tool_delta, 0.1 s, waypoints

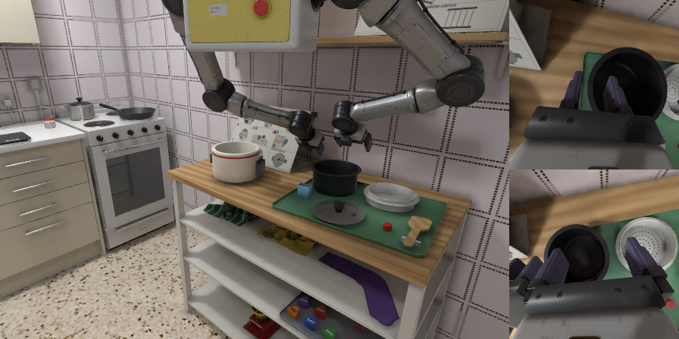R 368 316 1117, 45 70 55, 77 0 -63, 94. L 246 366 1217, 46 71 53, 75 0 -66, 37. Base. Camera 1372, 0 35 94, 100 0 0

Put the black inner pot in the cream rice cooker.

R494503505500500500460 L498500507 B500500500
